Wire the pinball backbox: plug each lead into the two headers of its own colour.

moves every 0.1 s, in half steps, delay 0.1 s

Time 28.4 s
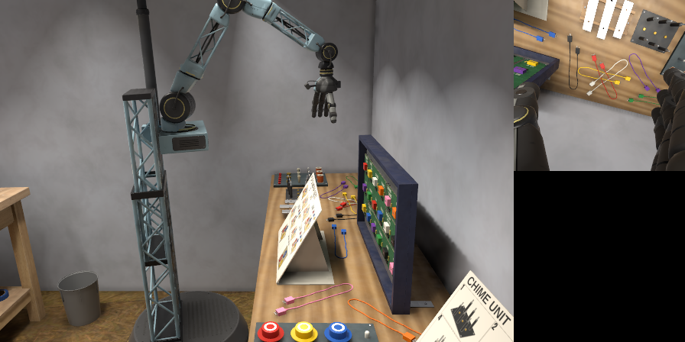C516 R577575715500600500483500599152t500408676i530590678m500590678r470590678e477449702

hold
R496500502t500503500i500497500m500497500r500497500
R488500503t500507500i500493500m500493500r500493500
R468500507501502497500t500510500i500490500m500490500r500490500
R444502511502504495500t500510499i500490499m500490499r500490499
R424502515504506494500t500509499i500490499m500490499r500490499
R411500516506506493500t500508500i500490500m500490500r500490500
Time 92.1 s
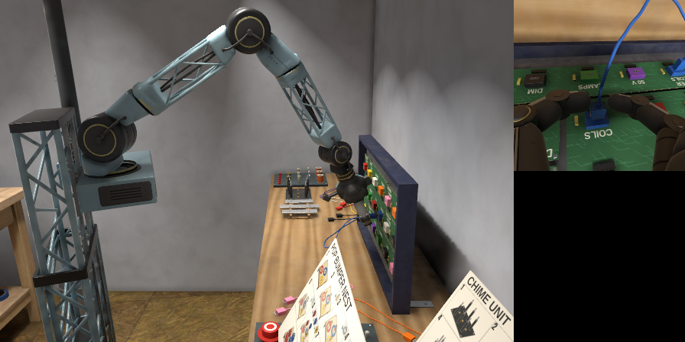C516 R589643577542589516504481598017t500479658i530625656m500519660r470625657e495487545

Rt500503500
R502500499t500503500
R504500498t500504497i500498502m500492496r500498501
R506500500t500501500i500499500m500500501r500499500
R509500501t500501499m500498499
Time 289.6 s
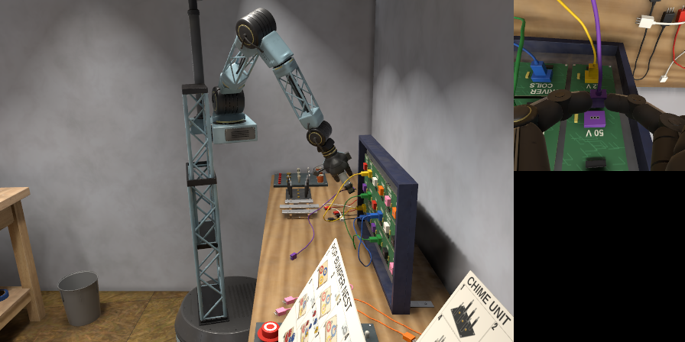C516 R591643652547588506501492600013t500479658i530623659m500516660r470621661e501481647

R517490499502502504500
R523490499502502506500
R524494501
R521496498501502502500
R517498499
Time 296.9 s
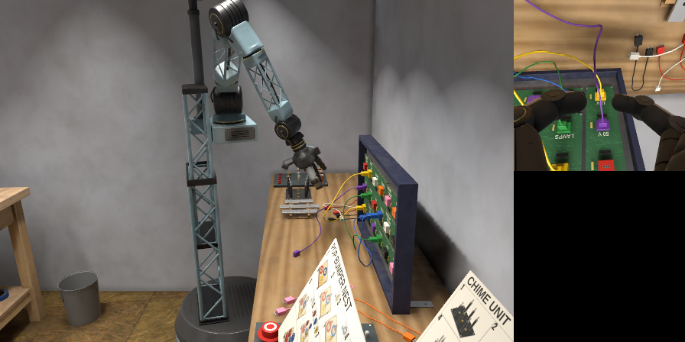C516 R556636649546589499520491598029t500473658i530625657m500525660r470625656e474470650

R408520456497566499500
R412518457498564501500
R414520456498564501500
R420522454496564502500e510510492
R434528447496566502500e521522483
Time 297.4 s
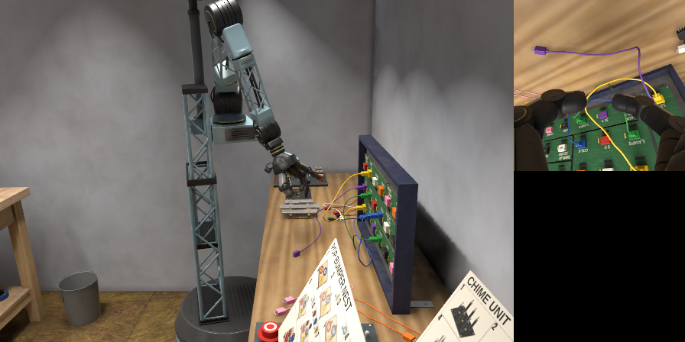C516 R533641637539588473570491571029t500473658i530625657m500525660r470625656e472470649

R456536436496566502500e539532475
R475546426496566502500e557544470
R488552420496564502500e569550469
R495554417497564503500e575554473
R500554418497564503500e579554476
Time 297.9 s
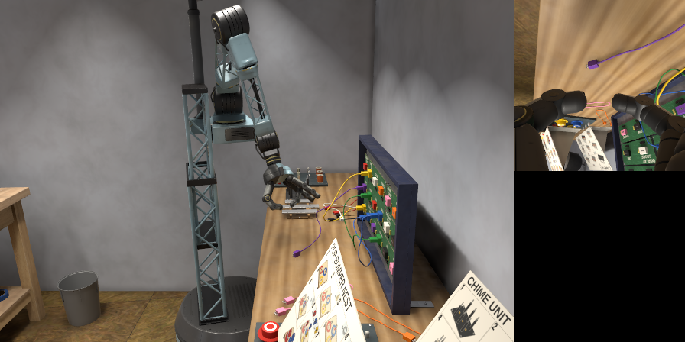C516 R522652619517587454597493522029t500473658i530625657m500525660r470625656e483481642

R507556423497566503500e583558480
R517558437494566502500e591562483
R532562456496564502500e597570487
R548566480497560503500e603576491
R555566496497554503500e593578493
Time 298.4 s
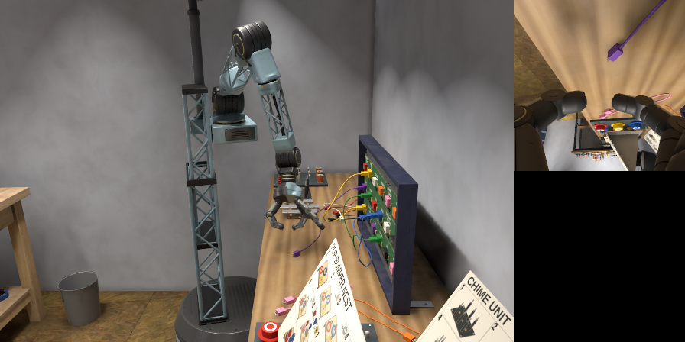C516 R524666603488586451594494466029t500473658i530625657m500525660r470625656e504497637

R549562508499540503500e570574492
R534552508498526501500
R516534502
R507520501
hold
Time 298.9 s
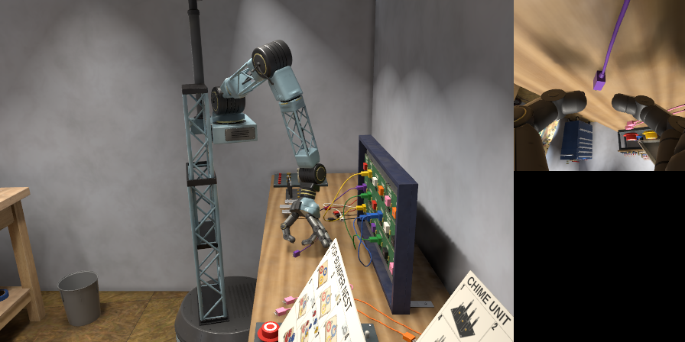C516 R532679604474585455582495443029t500473658i530625657m500525660r470625656e515510636

hold
hold
hold
R498506496505506496500
R496512491508512492500
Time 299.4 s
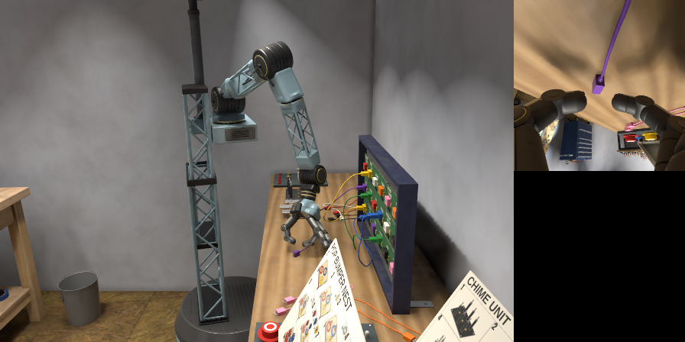C516 R532680604474586456581495442029t500473658i530625657m500525660r470625656e514510635

R492520486511518489500
R490526487511518489500
R491526489508512492500
R491524495
R492516501
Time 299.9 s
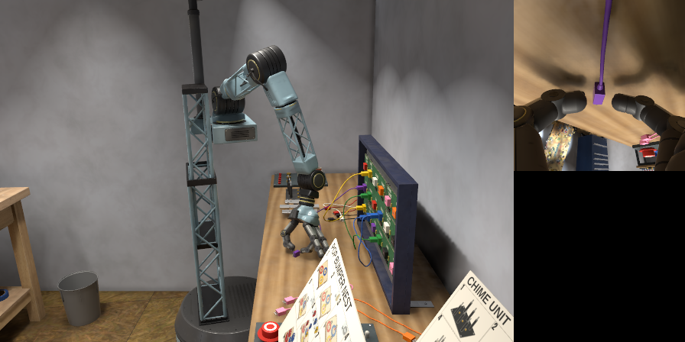C516 R530686601475590465574494433029t500473658i530625657m500525660r470625656e509514631

R490508507
R487502510e487500495
R485498511e485496495
R485496511e490494498
R488494512
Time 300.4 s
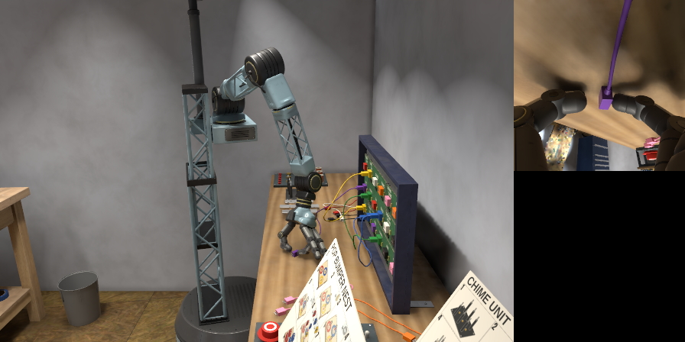C516 R527687603476590465574494433029t500473658i530625657m500525660r470625656e507515630

R491496510
R493498505
R495500504
hold
hold
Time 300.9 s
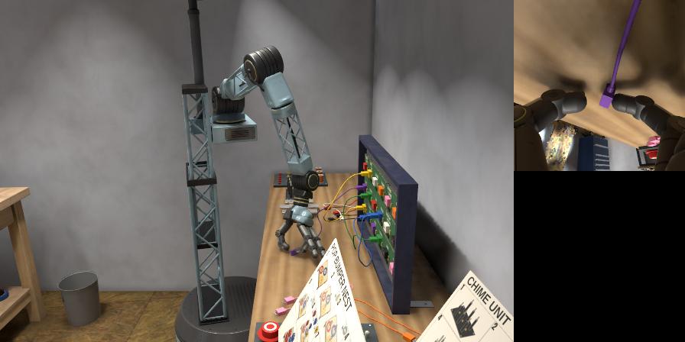C516 R525686605476590465574494433029t500473658i530625657m500525660r470625656e506514630

R500500500
hold
hold
R497498503
R494496507
R490496508
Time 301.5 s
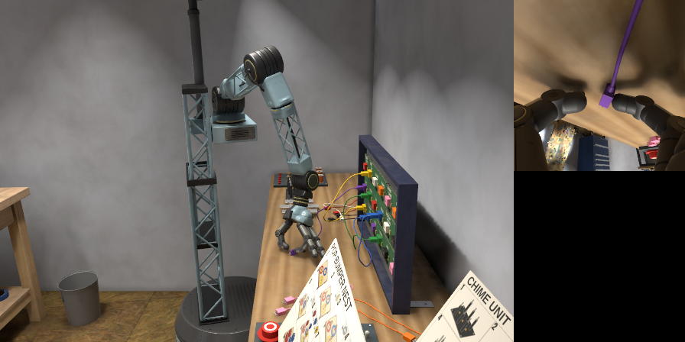C516 R525686605476590465574494433029t500473658i530625657m500525660r470625656e506513631

R489498509
R490502508
R492506508
R496506506
hold
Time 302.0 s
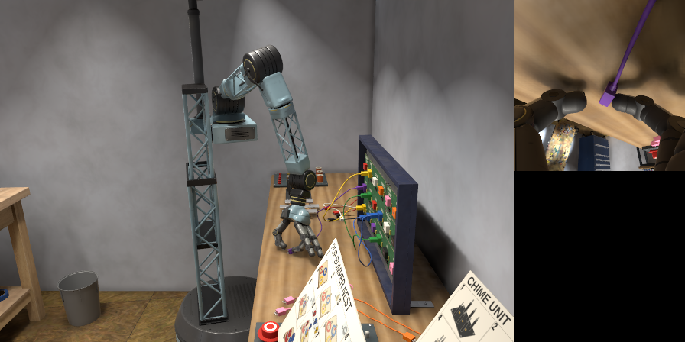C516 R523687607476590465574494433029t500473658i530625657m500525660r470625656e506513630

hold
hold
hold
hold
hold
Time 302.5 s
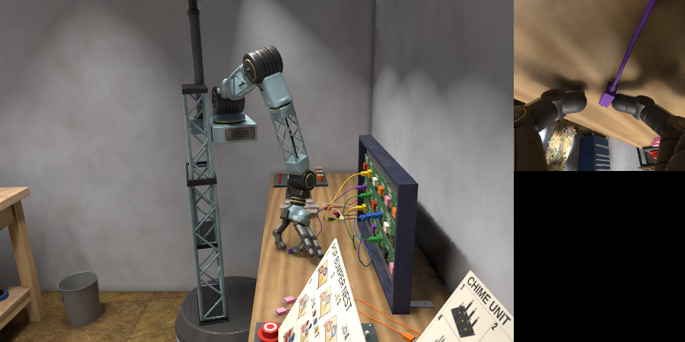C516 R523687607476590465574494433029t500473658i530625657m500525660r470625656e506513630

hold
hold
hold
R497496503
R493494505
R492492508
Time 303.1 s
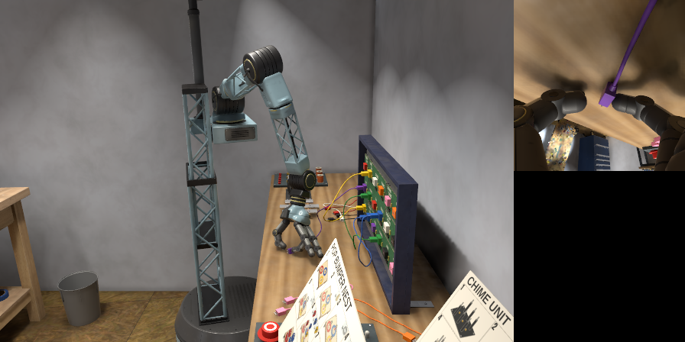C516 R522686608476590465574494433029t500473658i530625657m500525660r470625656e506513631

R490494508
R490494508
R489496509
R490496508
R492498508
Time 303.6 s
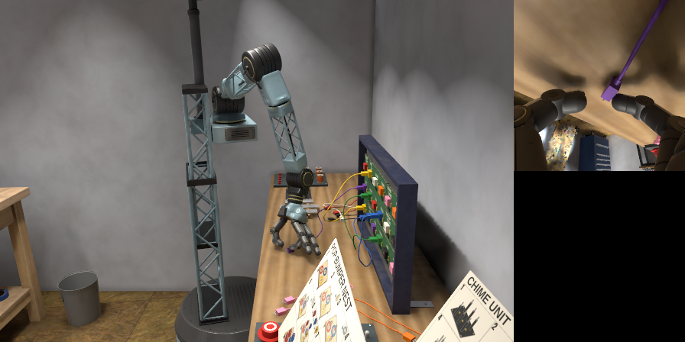C516 R520685610476590465574494433029t500473658i530625657m500525660r470625656e505511631

hold
hold
hold
hold
R496498506
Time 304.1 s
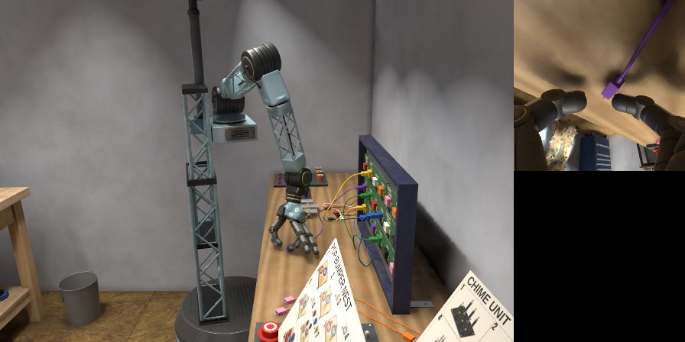C516 R519685610476590465574494433029t500473658i530625657m500525660r470625656e504511631

R495496513
R492496516e488500497
R492498516e488500497
R494500511e492502497
Re500500500
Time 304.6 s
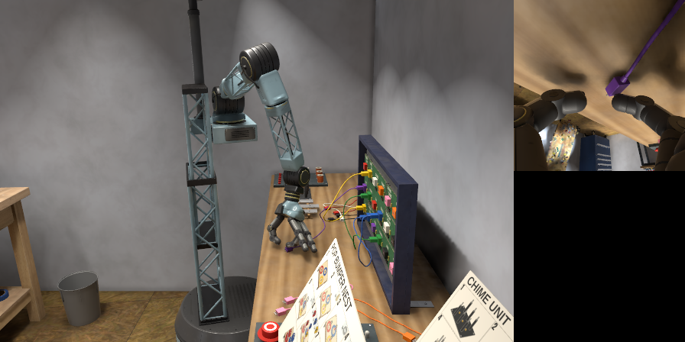C516 R517684614476590465574494433029t500473658i530625657m500525660r470625656e503510630

hold
hold
hold
R509498490500512500500
R518498481500522500500
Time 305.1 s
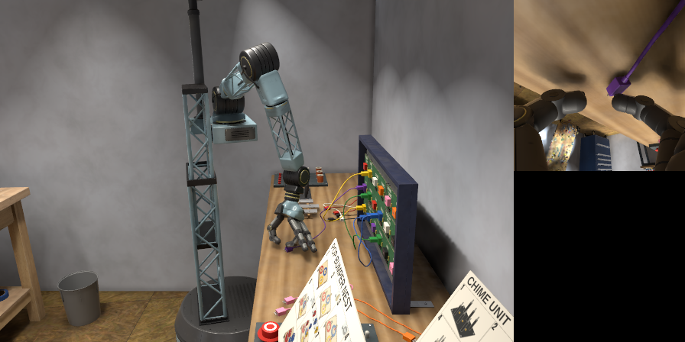C516 R518684613475590466572494431029t500473658i530625657m500525660r470625656e503511631

R527500476500528500500
R527502476500528500500
R525506477500528500500
R521510478499524498500
R516512482500514500500
